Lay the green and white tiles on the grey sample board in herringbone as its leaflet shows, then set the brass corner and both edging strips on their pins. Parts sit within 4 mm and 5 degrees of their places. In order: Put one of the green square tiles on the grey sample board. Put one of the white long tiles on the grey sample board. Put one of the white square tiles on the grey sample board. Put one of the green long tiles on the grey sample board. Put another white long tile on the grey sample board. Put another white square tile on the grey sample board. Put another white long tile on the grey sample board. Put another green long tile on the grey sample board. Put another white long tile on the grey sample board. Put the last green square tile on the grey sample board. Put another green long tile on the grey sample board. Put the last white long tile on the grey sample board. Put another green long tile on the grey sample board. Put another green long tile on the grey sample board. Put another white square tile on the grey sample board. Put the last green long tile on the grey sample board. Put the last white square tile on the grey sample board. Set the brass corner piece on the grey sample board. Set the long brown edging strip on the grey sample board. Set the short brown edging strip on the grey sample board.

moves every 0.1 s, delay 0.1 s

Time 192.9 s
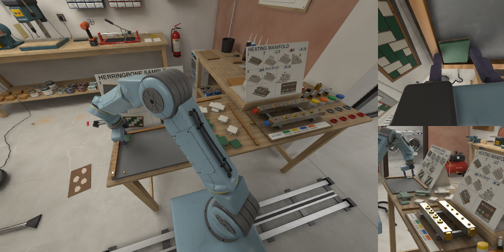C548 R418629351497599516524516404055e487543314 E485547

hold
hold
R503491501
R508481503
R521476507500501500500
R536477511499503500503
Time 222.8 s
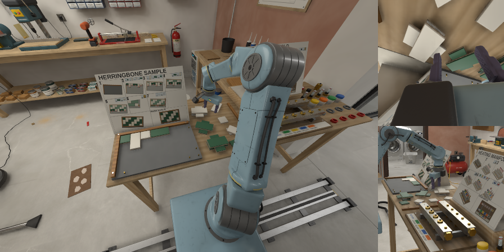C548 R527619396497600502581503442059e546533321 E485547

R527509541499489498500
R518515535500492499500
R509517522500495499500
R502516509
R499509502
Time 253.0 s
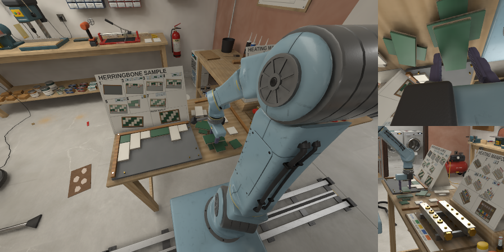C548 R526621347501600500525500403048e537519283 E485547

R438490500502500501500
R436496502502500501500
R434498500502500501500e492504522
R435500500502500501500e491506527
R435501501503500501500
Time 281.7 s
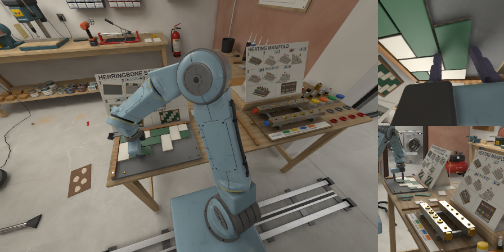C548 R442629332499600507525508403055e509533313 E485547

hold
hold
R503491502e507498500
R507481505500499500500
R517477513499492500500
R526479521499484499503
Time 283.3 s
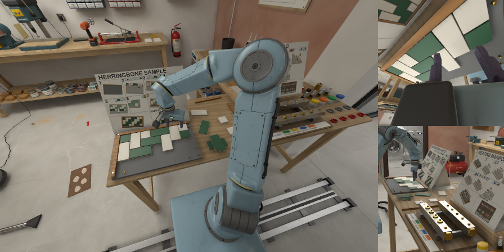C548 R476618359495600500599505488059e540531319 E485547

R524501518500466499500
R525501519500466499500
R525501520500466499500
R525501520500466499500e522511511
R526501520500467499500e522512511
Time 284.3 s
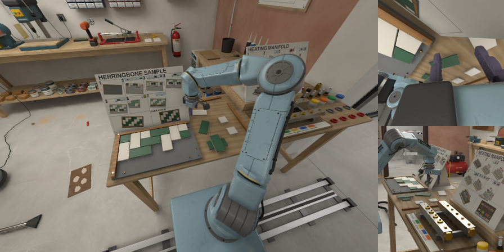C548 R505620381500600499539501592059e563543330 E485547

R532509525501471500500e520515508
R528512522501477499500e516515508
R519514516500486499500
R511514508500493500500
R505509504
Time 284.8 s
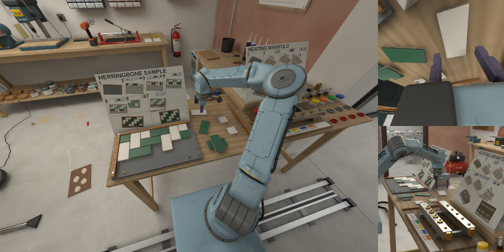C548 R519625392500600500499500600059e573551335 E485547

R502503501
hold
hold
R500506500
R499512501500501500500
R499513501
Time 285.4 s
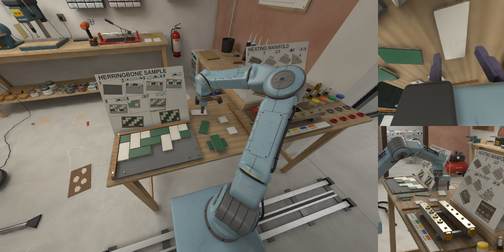C548 R520628393500600500497500600059e574553336 E485547

R500510501
R500507500
R500505500
hold
R500501500
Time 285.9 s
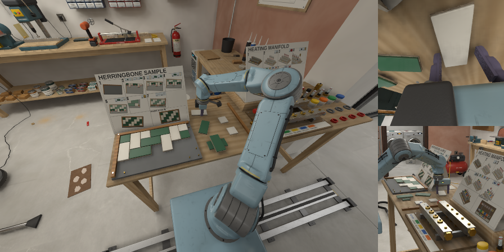C548 R520633393500600500498500600059e574555338 E485547

R500500500500500500482
hold
hold
hold
hold
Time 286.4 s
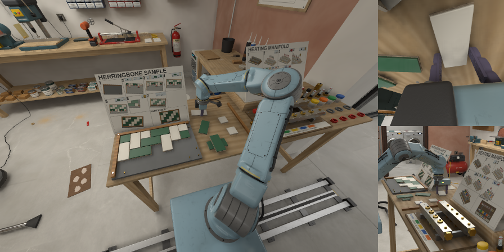C548 R520633393500600500498500600049e574555338 E485547

hold
R500500500500500500490
hold
hold
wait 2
R499490498
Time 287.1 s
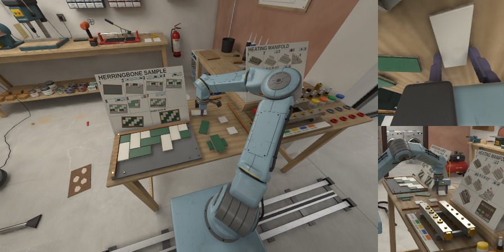C548 R520633393500600500498500600048e574555338 E485547

R499480494500501500500
R498472482501504500500
R496472467500509500500e503476472
R493480453500515500500
R489490445500519500500
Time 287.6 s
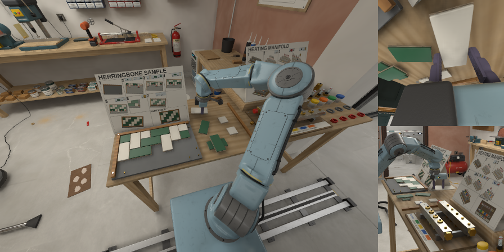C548 R519623385500600501504499600048e574547330 E485547

R479496443500523500500
R470498447500526501500e482477475
R463498450499528501500e475480480
R459498455499529500500e467481483
R454498459500529500500e461483485
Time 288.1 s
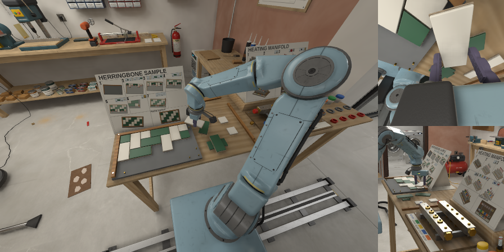C548 R506620357500600500547500588048e566533314 E485547

R451497461500529501500e459485486
R450497462500528501500e459488488
R450498464500527500500e459492491
R452500466500524500500e465498499
R456502469500520501500e470501505
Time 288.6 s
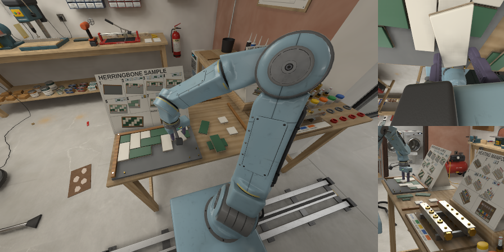C548 R480619335501600500586500552048e544526307 E485547

R461507473500516501500e470503508
R463513474500513501500e468506511
R473517481500509501500e473508512
R485517489e482507511
R494513496500501500500
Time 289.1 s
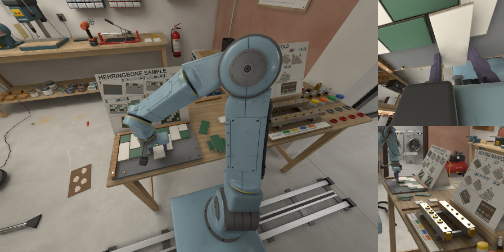C548 R460624321500600500597500525048e528528311 E485547

hold
hold
hold
R500500499
R500502499
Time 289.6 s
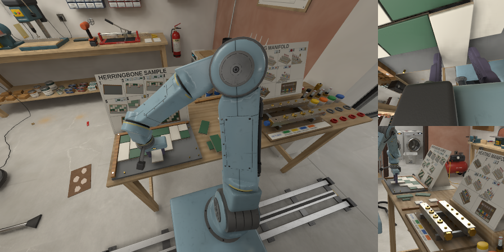C548 R458628320500600500597500524048e525529314 E485547

R500504500
R500505500
R500505500
R499504501
R499503502
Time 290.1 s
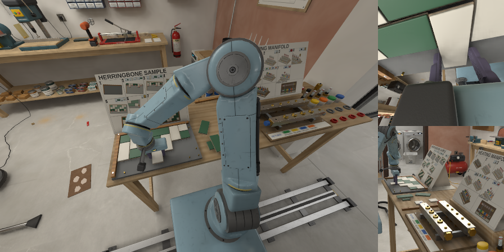C548 R458630320500600500597500525048e524530315 E485547

R499502501
R499502501
hold
R500500500
hold
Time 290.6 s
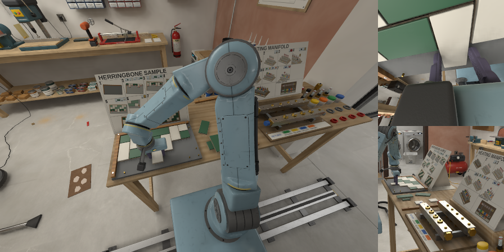C548 R458631320500600499597500525048e523531316 E485547

hold
R500500500
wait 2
R500500500500500500510
R500500501500500500507
hold
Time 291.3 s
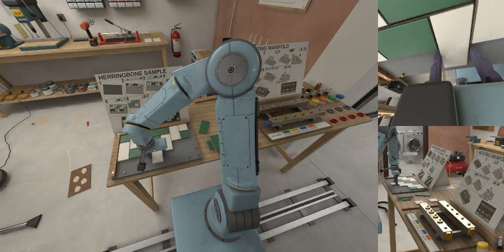C548 R458631320500600500597500525056e523531315 E485547

R500500500
hold
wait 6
R502491500
R507482502
R521477505e521485472
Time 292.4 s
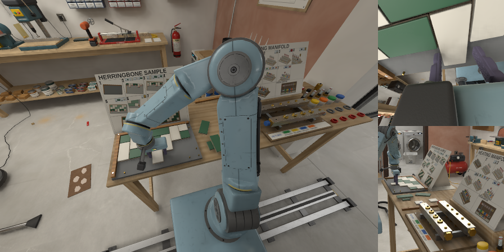C548 R459628320500600500597500525055e524530314 E485547

R535477509500500500503e522479452
R547481511e516478435
R553488513e504483430
R556493515e497490438
R557496515e495495454
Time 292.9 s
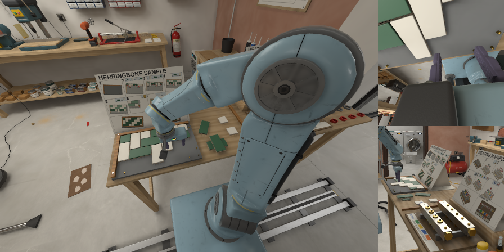C548 R481619326500600500597500524058e532520287 E485547

R557499515e495498469
R556500514
R558502515
R557504514
R551508513
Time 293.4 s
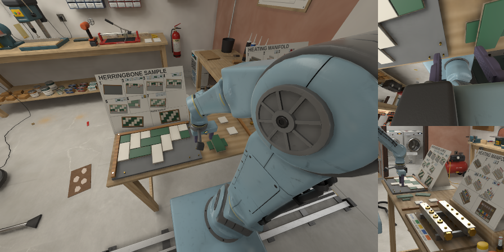C548 R512619334499600500597501524058e530519271 E485547

R542512511
R529515508
R515514504
R506508501
R501503500
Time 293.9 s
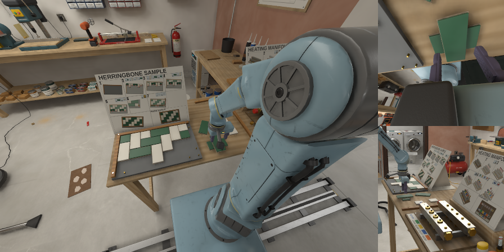C548 R529625338499600500597501525058e535519277 E485547

hold
hold
R500506501
R500512501
R500513501
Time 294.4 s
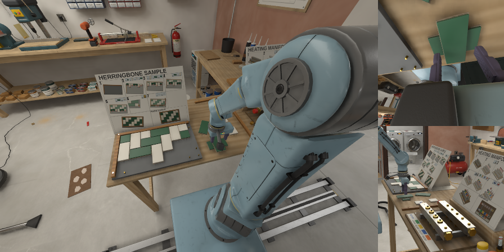C548 R529627338500600500597500525058e536519279 E485547

R500510500
R500507500
R500505500
hold
R500501500
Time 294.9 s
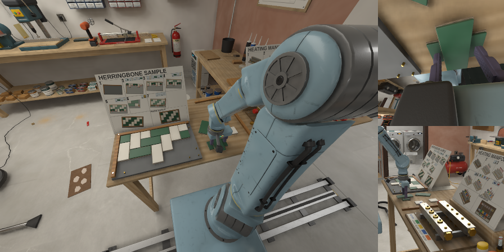C548 R529631338500600500597500525058e539520284 E485547

R500500500500500500483
hold
hold
hold
hold
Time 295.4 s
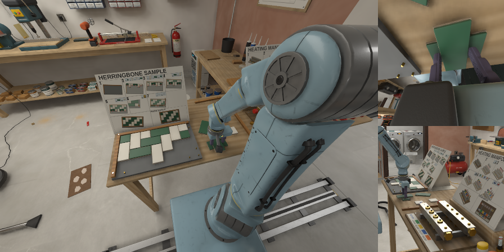C548 R529631338500600500597500525048e539520284 E485547

hold
hold
R500500500500500500490
hold
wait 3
R498491500
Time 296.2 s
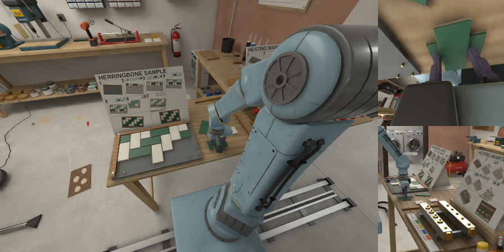C548 R529631338500600500597500525048e539520284 E485547

R495481501500501500500
R487475502500508500500
R479476503500517501500
R475481503500525501500
R475488503500530502500
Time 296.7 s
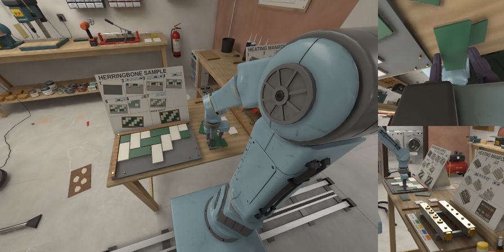C548 R522621339499600501600501507048e535519277 E485547

R476493504500532502500
R476496504500532502500
R477497504501532502500
R478498503501533502500
R478500503501533502500
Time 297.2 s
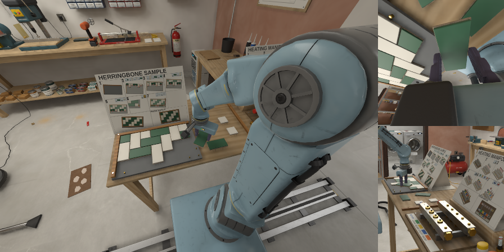C548 R509618341497600502586504449048e534519277 E485547

R478501505501532502500
R477502504502531502500
R476504504502531501500
R476510504502529501500
R478515504501525501500
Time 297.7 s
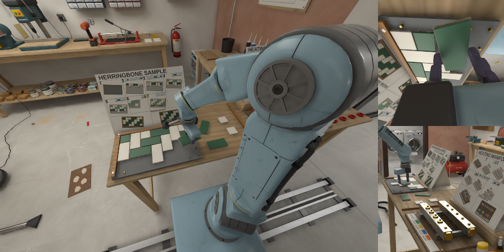C548 R496619343497600507542507410048e534520284 E485547

R485517502501515501500
R492516501500506500500
R498510500
R499504500
hold
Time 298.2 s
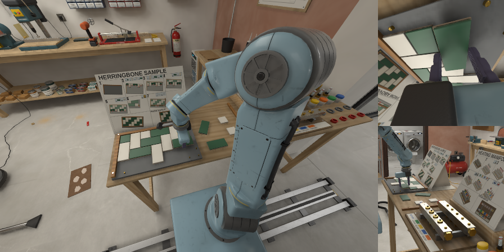C548 R491627344498600508524508403048e533522295 E485547

hold
hold
R501499501
R501500501500499500500
R501502501
R500505500
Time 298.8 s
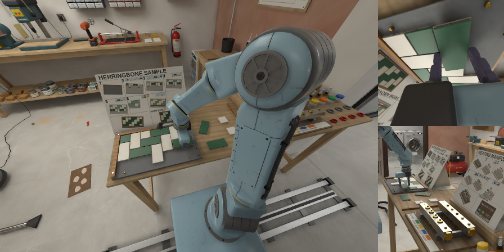C548 R491627344498600508525508404048e533522295 E485547

R499506500
R498504500
R498503501
R498502501
hold
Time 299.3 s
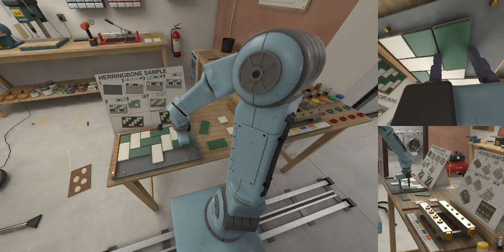C548 R490629345498600508525508404048e533523297 E485547

R500500500
hold
hold
R500500500500500500510
R500500500500500500508
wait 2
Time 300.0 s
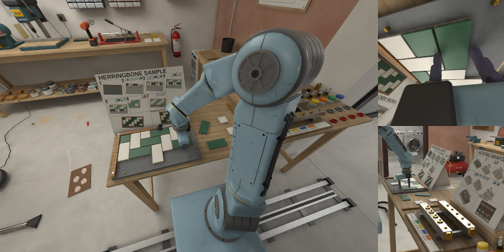C548 R490630345498600508525508404056e533523298 E485547

hold
hold
R502492500
R506484500
R518479500
R531480501499500500503
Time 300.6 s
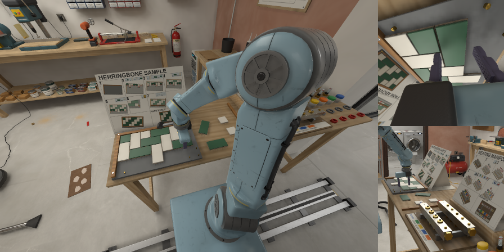C548 R492625345498600508525508404056e533522294 E485547

R544488501498500500500
R551497502497501499500
R554503502496501499500
R553506502496500499500
R548510502497500499500
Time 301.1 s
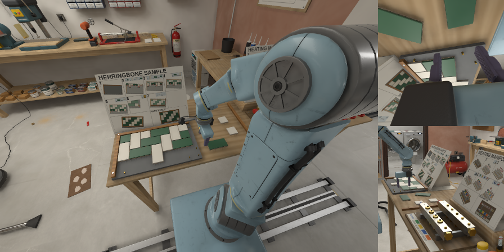C548 R518621346498600503525503403059e536519283 E485547

R539512501498500498500
R526512501
R515511501499500499500
R507507500
hold
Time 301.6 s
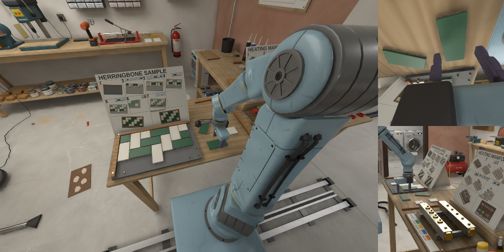C548 R533627346500600500525500403059e540520287 E485547

hold
hold
R500506500
R500511500
R500512501
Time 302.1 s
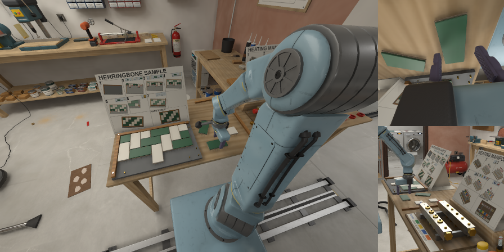C548 R534629346500600500525500403059e541520288 E485547

R500510501
R501508500
R500505500
R500502500
R500501500
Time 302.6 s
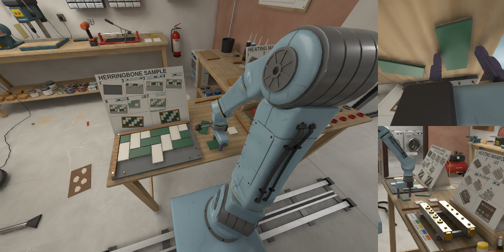C548 R534634346500600500525500403059e543521292 E485547

R500500500500500500482
R500500500
hold
hold
hold
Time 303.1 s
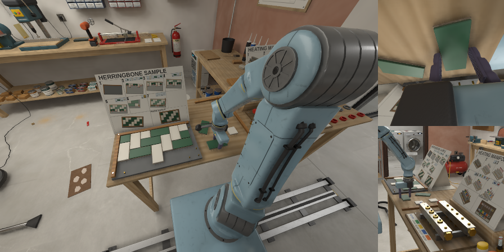C548 R534634346500600500525500403048e543521293 E485547

hold
R500500500500500500490
hold
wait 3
R497490499
R492480497
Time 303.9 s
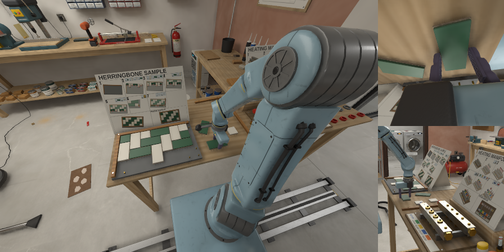C548 R534634346500600500525500403048e543521293 E485547

R477475493
R463475489501500500500
R451479485
R444486483501500501500
R441492483501500501500
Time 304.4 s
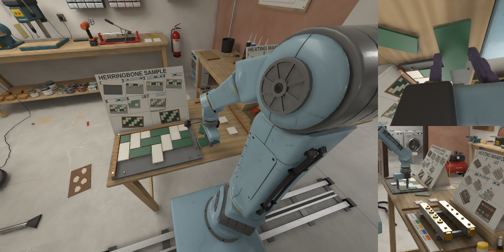C548 R522623343501600501525501403048e535519280 E485547

R440495482501500501500
R441497482502500501500
R440498483
R439497482502499501500e495504526
R439498483e492506531
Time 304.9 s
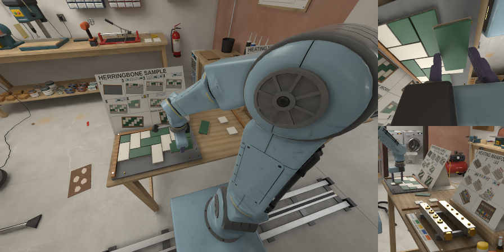C548 R486619332500600504524504403048e531519281 E485547

R441498483501500502500e485508533
R439498482502500502500e477510534
R440500482e470513533
R441504482501500501500e464516530
R446510484
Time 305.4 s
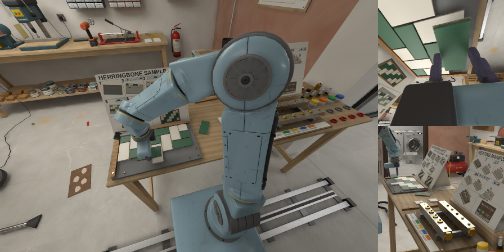C548 R453617322498600507524507403048e521524299 E485547

R455515487501500501500
R471518492
R486517496
R496510500
hold
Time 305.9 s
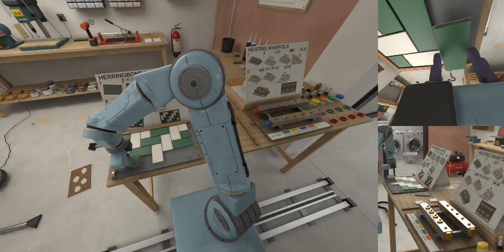C548 R433625316498600508524508403048e505532308 E485547

hold
R500500500
hold
R501501501500499499500
R501502502
R501504501
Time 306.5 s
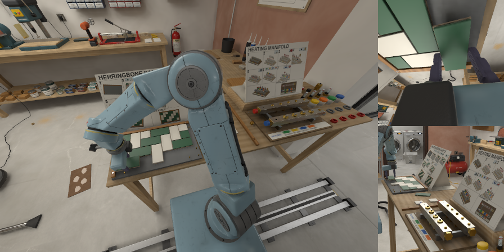C548 R433626316498600508525508403048e504532309 E485547

R500505500
R500505500
R500505500
R499504501
R498503502
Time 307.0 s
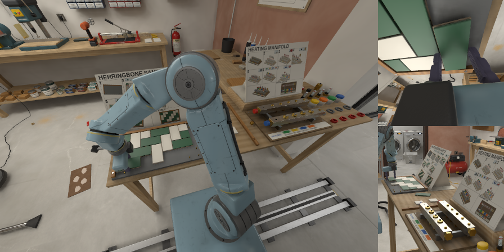C548 R433629317498600508525508404048e503533310 E485547

R499502501
R500502500
hold
hold
R500500500
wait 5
R500500500500500500510
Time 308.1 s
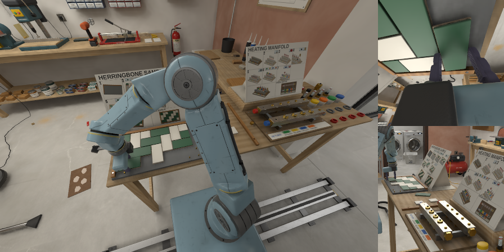C548 R433630317498600508525508404048e502534310 E485547

R500500500500500500508
hold
hold
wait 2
R503490502
R509481504
